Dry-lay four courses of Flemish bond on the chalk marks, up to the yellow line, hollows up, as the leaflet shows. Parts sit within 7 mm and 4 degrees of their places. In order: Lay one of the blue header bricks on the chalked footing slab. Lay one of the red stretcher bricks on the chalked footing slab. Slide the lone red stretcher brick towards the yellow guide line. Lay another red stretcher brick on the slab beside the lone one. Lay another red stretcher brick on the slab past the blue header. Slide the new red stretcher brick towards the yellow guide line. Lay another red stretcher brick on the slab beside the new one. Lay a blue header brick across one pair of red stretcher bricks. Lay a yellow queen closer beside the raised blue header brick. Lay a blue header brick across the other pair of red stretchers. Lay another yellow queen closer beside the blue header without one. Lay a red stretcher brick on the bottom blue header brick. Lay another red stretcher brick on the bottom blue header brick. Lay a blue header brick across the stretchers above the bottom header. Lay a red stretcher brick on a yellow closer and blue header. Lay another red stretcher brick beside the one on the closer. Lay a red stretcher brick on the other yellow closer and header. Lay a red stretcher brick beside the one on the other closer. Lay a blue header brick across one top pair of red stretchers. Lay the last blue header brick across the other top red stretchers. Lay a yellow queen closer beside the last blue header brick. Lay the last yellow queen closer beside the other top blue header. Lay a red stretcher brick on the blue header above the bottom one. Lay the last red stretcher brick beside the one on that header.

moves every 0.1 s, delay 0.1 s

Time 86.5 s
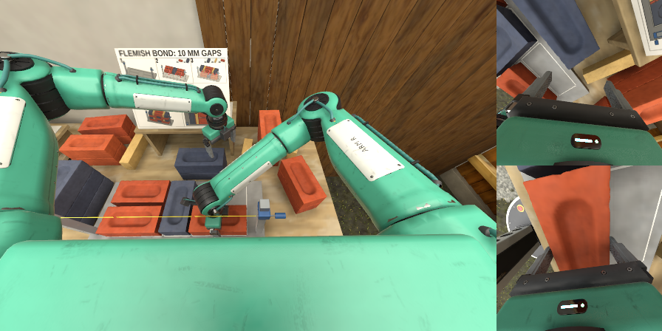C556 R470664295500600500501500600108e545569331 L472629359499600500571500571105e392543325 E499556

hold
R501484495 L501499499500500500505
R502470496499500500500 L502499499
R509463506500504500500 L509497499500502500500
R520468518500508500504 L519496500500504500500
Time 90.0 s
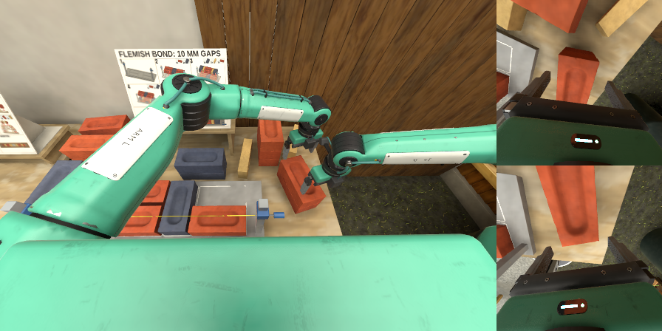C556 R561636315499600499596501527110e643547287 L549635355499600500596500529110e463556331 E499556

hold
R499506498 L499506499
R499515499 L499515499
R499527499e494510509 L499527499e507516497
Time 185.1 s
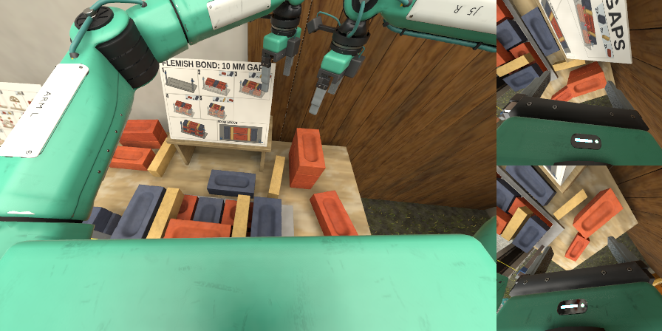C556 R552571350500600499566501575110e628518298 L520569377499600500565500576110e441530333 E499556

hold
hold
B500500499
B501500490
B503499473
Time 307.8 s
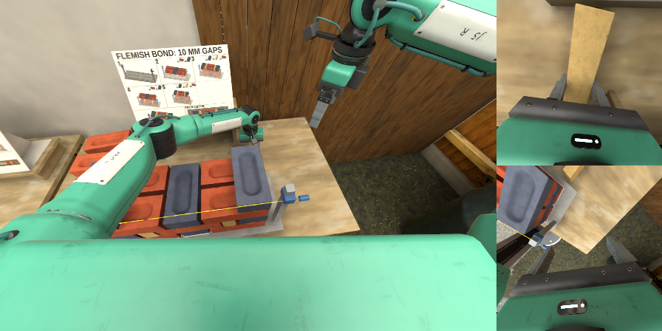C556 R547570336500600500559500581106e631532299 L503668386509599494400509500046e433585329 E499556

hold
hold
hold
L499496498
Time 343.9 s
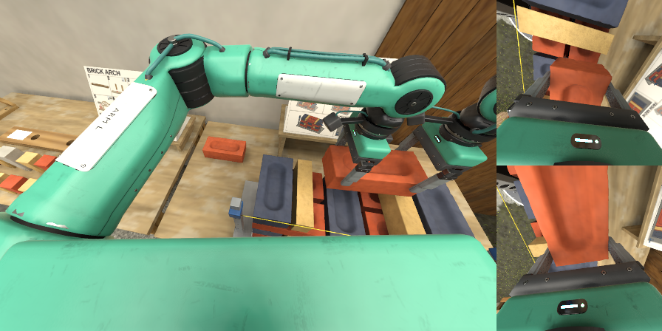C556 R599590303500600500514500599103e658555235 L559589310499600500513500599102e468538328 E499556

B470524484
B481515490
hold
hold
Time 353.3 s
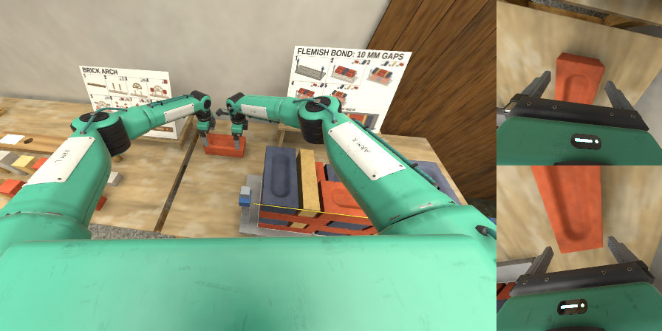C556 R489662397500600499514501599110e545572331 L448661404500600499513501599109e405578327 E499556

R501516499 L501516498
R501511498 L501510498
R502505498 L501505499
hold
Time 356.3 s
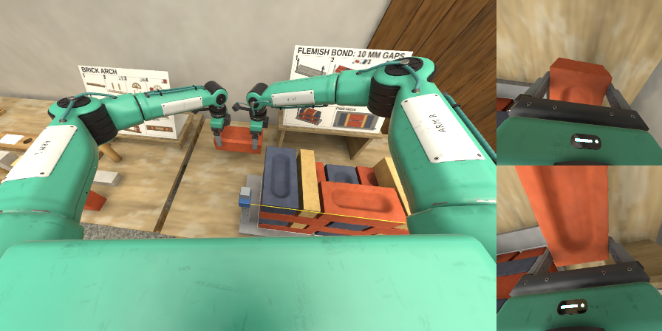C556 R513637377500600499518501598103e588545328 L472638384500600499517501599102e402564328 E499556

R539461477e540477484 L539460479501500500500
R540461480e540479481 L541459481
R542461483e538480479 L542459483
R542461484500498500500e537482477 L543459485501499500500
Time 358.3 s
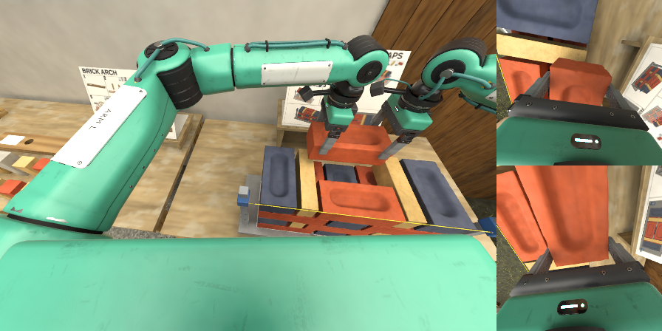C556 R594592327499600500515500599103e654540256 L554592335498600500514500599102e462541330 E499556

R511502485 L511499486e513499495
R507500490 L507498491e509499496
R504498494 L504496495e505501498
R501497496 Le503500499
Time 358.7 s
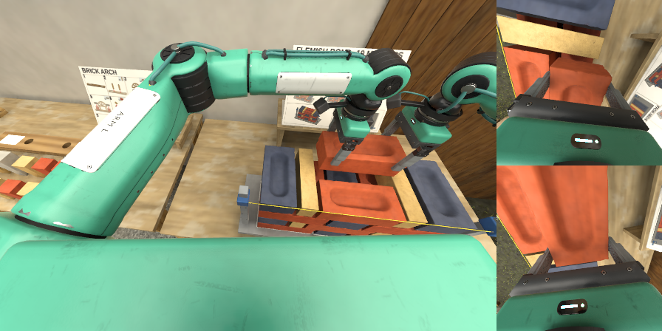C556 R601594320499600500515501599103e657546246 L560594328498600500514501599102e468541328 E499556

hold
hold
hold
R499504497 L499502498
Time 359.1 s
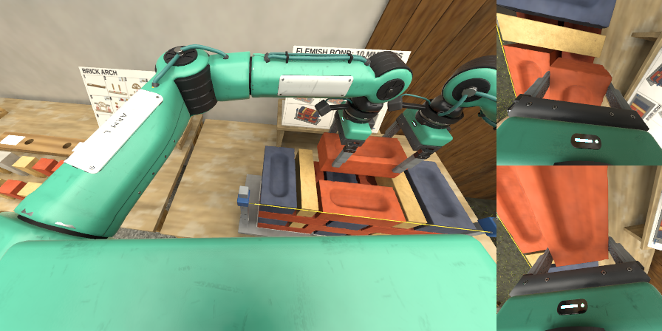C556 R601595320499600500515501599103e657547246 L561595327498600500514501599102e469542328 E499556

R499514497 L499511498501499498500
R499526497 L499524498
R499533497498499499500 L499530499e501518501
R499531494 L499529496e502515500
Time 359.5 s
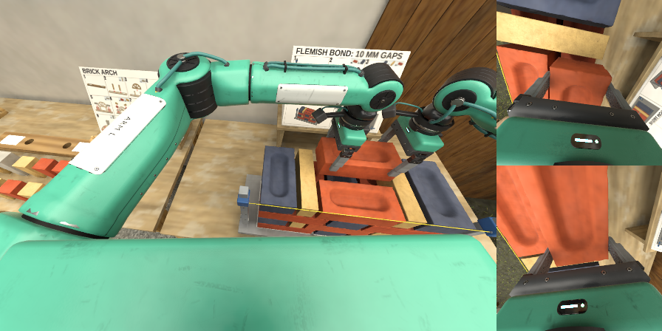C556 R601604320499600500515500599103e657548246 L561604327499600500514500599102e468549329 E499556

R498524492499499499500e499503502 L498521493e503511499
R498515492 L498513493e502510500
R498512494499499499510 L498509496501500500510e503504500
R498507497499499499503 L498504498501500500503
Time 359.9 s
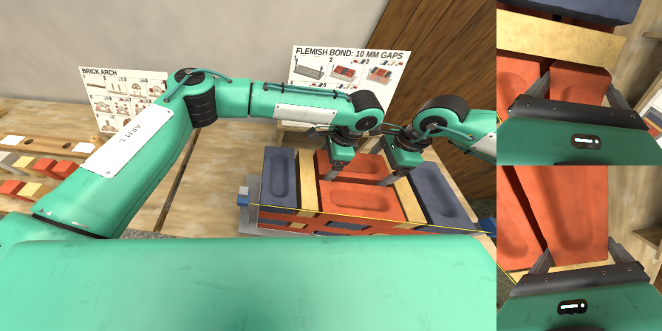C556 R601615318500600499515501599106e657549245 L561614326499600500514500599102e468552328 E499556

R499504497
L499501499
hold
hold
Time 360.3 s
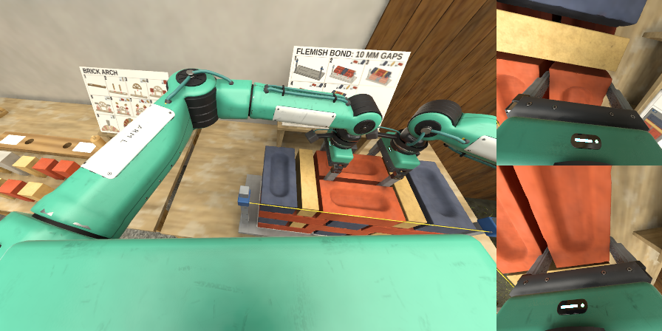C556 R602616318500600499514501599106e658549246 L561615326499600501514500599105e469552329 E499556

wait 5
L498499499
L497499499
hold
hold
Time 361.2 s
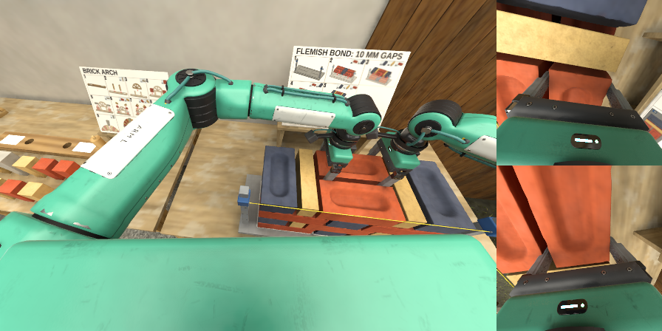C556 R602616318500600498514502599106e658549246 L561615326499600501514500599105e469552329 E499556

hold
R499482499 L499482499
R499466499 L498465500
R502456500 L495456502
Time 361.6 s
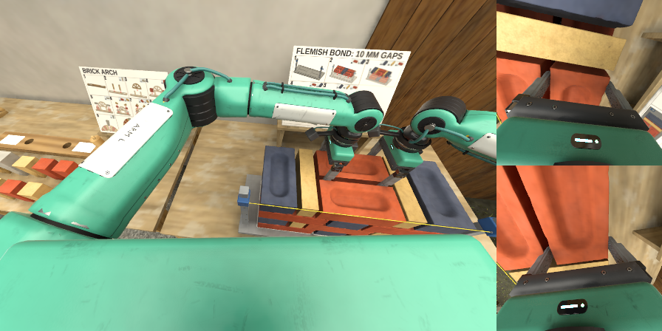C556 R602610318500600498514502599106e657549245 L560609326499600501514499599105e468549329 E499556

R504457502500500500505 L493455504500500500505
R505455508 L495453509e496477499
R503454511 L498453511e500476497
R499458512 L501460511e505478495
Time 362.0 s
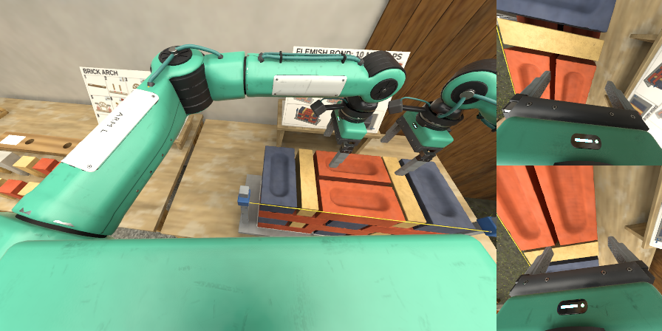C556 R604592321500600498514502599110e657546247 L559590330499600501514500599110e467540329 E499556

R496465510 L504468508
R495475507 L504477505
R496482505 L503483504
R497489503 L502489502
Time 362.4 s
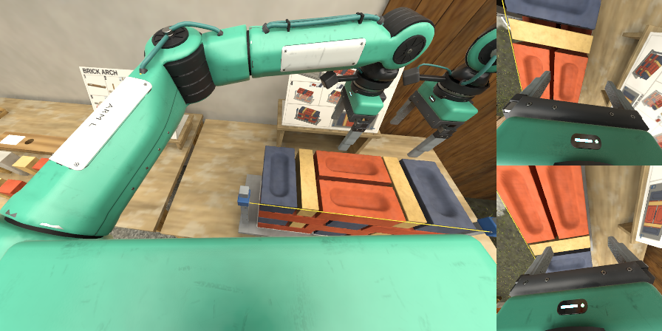C556 R603581325500600498514502599110e656542251 L561580333499600500514500599110e469535327 E499556

R497492501 L501493501
R498495500 L500496499
hold
hold
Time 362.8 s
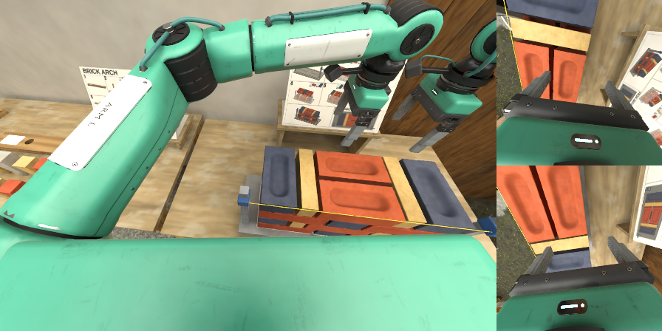C556 R602579326500600498514502599110e656540253 L561578333499600500514500599110e470533326 E499556

hold
hold
hold
R497499499
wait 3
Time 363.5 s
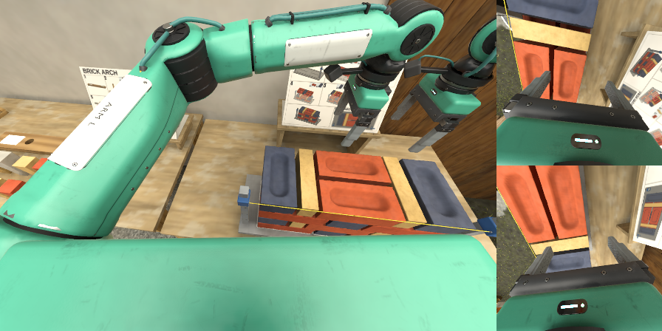C556 R602579326500600498514502599110e656540253 L561578333499600500514500599110e470533326 E499556

hold
hold
hold
hold
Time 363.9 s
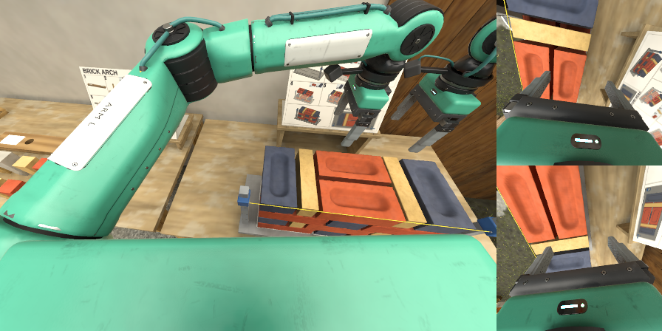C556 R602579326500600498514502599110e656540253 L561578333499600500514500599110e470533327 E499556

hold
hold
hold
hold
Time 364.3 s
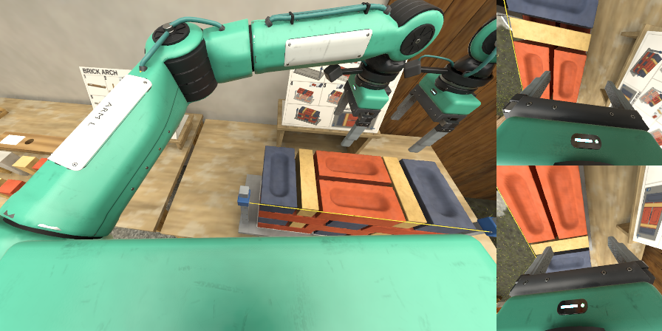C556 R602579326500600498514502599110e656540253 L561578333499600500514500599110e470533326 E499556

done
